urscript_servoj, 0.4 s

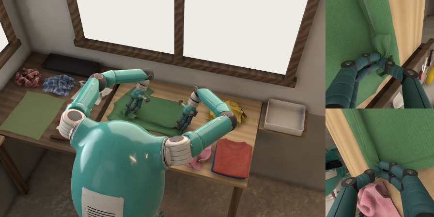R joints 82 50 -71 76 115 -89 68, 445 -144 789, -52 31 -79, 70 -38 -61, 0, tips 0 -6 143, 12 7 145, -12 7 145. L joints 97 31 -87 57 102 -107 17, 476 154 794, -53 30 -79, -69 39 61, 0, tips 0 5 142, 12 -8 144, -12 -8 145. Torso joints 430. Base. Camera -800 -470 2407, 63 21 -75, 30 -95 -2
servoj([1.4319, 0.8811, -1.2316, 1.3295, 2.0014, -1.5528, 1.1874]) # right
rq_move(255) # right
set_thumb([0.000, -0.006, 0.143]) # right
set_index([0.012, 0.007, 0.145]) # right
set_middle([-0.012, 0.007, 0.145]) # right
servoj([1.6868, 0.5382, -1.5115, 0.9901, 1.7745, -1.8739, 0.3007]) # left
rq_move(255) # left
set_thumb([0.000, 0.005, 0.142]) # left
set_index([0.012, -0.008, 0.144]) # left
set_middle([-0.012, -0.008, 0.145]) # left
set_torso([0.430])
set_base([0.000, 0.000, 0.0000])

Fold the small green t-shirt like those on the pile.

servoj([1.4416, 0.8834, -1.2542, 1.3189, 2.0233, -1.5377, 1.1822]) # right
set_thumb([0.000, 0.010, 0.134]) # right
set_index([0.012, -0.007, 0.139]) # right
set_middle([-0.012, -0.006, 0.139]) # right
servoj([1.6887, 0.5209, -1.5185, 0.9660, 1.7661, -1.8841, 0.2787]) # left
set_thumb([0.000, -0.010, 0.134]) # left
set_index([0.012, 0.005, 0.138]) # left
set_middle([-0.012, 0.005, 0.139]) # left
